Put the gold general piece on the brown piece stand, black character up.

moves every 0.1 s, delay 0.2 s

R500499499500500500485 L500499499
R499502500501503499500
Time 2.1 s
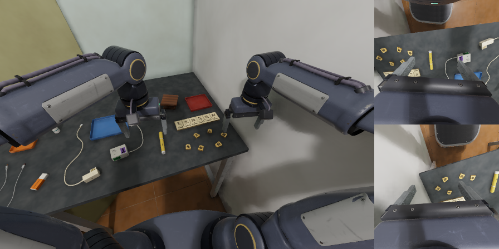C548 R545602336500600500401500489110e572535263 L463595326500600500401500489110e423533258

R498507502504508498471
R496513504506512497500
R495517505508515497460
R494519506508516496469
R494521507508517496469
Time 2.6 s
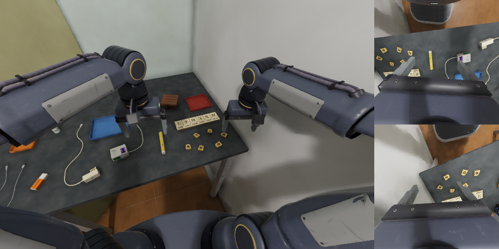C548 R544605338503600505400503501090e572535263 L463595326500600500401500489110e423533258

R494522507508517496500
R494522507508517496483
R493521507509517496500
R494521507509517496500
R494521506508517496500
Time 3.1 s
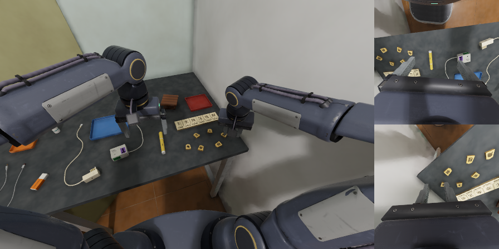C548 R541617342514598517406508532037e571535267 L463595326500600500401500489110e423533258

R494522506508517497500
R494522506508517497500
R495521506509517496500
R495520506509518496500
R496517505508518496500
